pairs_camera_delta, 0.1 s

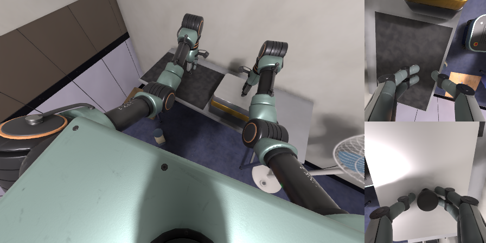R 345 -169 666, 6 37 93, 51 -81 29, 37, tips 0 -28 145, 12 27 146, -12 27 146. L 54 -301 703, 5 33 94, -37 88 -29, 24, tips 0 21 146, 12 -20 147, -12 -20 147. Base. Camera 1518, 0 -45 -89

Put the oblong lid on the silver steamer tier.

R: position x=+0 y=+0 z=+0 grip=+11 thumb thumb_x=+0 thumb_y=-5 thumb_z=+1 index index_x=+0 index_y=+7 index_z=+1 middle middle_x=+0 middle_y=+5 middle_z=+1 | L: position x=+0 y=+0 z=+0 grip=+1 thumb thumb_x=+0 thumb_y=+0 thumb_z=+0 index index_x=+0 index_y=+0 index_z=+0 middle middle_x=+0 middle_y=+0 middle_z=+0 | base forward=+0 left=+0 turn_left=+0.0
